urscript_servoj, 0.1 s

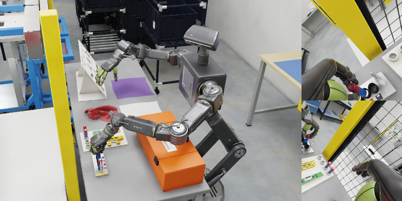R joints 81 43 -55 106 68 -78 27, 539 -131 273, 16 8 -98, 85 49 18, 96, tips 15 -12 123, 21 106 124, 4 106 125, -13 107 122, -28 104 102. L joints 76 39 -76 75 56 -63 39, 652 240 84, 0 0 -100, -100 0 0, 11, tips 15 -34 125, 24 -61 126, 6 -58 125, -10 -42 59, -22 -40 54. Torso joints 421. Base. Camera 758 1541 1257, -23 -80 -55, -97 25 3
servoj([1.4114, 0.7496, -0.9532, 1.8417, 1.1921, -1.3597, 0.4676]) # right
rq_move(0) # right
set_thumb([0.015, -0.012, 0.123]) # right
set_index([0.021, 0.106, 0.124]) # right
set_middle([0.004, 0.106, 0.125]) # right
set_ring([-0.013, 0.107, 0.122]) # right
set_little([-0.028, 0.104, 0.102]) # right
servoj([1.3318, 0.6821, -1.3214, 1.3085, 0.9781, -1.0915, 0.6839]) # left
rq_move(227) # left
set_thumb([0.015, -0.034, 0.125]) # left
set_index([0.024, -0.061, 0.126]) # left
set_middle([0.006, -0.058, 0.125]) # left
set_ring([-0.010, -0.042, 0.059]) # left
set_little([-0.022, -0.040, 0.054]) # left
set_torso([0.421])
set_base([0.000, 0.000, 0.0000])

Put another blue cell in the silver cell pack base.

servoj([1.3210, 0.6801, -1.3230, 1.3052, 0.9710, -1.0818, 0.6878]) # left
rq_move(255) # left
set_thumb([0.016, -0.041, 0.123]) # left
set_index([0.023, -0.056, 0.125]) # left
set_middle([0.006, -0.056, 0.123]) # left
set_ring([-0.010, -0.041, 0.059]) # left
set_little([-0.021, -0.040, 0.054]) # left
set_base([0.000, 0.000, 0.0001])
